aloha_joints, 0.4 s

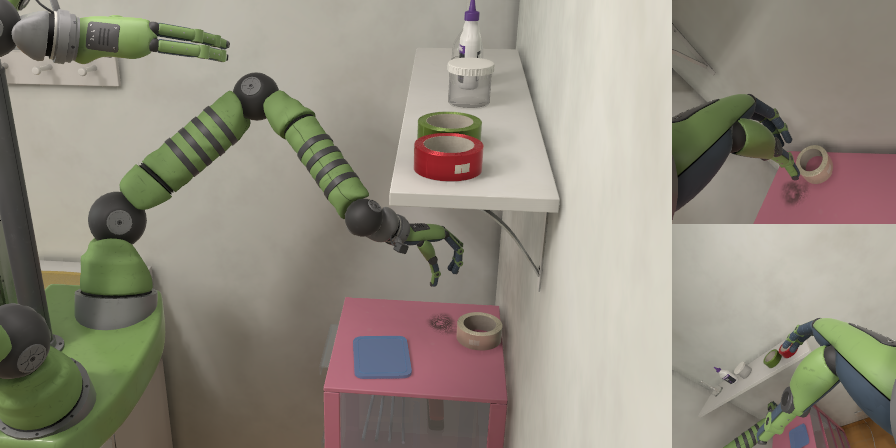R joints -57 -33 -10 98 -33 53 83, 376 -200 1694, 36 87 -34, 93 -37 4, 118, tips 15 -28 141, 23 110 144, 6 110 144. L joints 26 42 36 106 -126 63 115, 753 320 1082, 32 21 -92, -78 -50 -38, 37, tips 15 -15 147, 23 -67 144, 6 -67 144. Torso joints 585. Camera 740 -1302 1955, -12 90 -42, 99 13 -1
[0.450, 0.732, 0.633, 1.843, -2.202, 1.094, 2.012, 0.31, 0.015, -0.015, 0.147, 0.023, -0.067, 0.144, 0.006, -0.067, 0.144, -0.994, -0.578, -0.180, 1.703, -0.570, 0.927, 1.448, 1.00, 0.015, -0.028, 0.141, 0.023, 0.110, 0.144, 0.006, 0.110, 0.144, 0.585]

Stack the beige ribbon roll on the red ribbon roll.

[0.460, 0.932, 0.547, 1.654, -2.337, 1.053, 2.051, 0.31, 0.015, -0.015, 0.147, 0.023, -0.067, 0.144, 0.006, -0.067, 0.144, -0.995, -0.578, -0.179, 1.702, -0.570, 0.929, 1.448, 1.00, 0.015, -0.028, 0.141, 0.023, 0.110, 0.144, 0.006, 0.110, 0.144, 0.585]
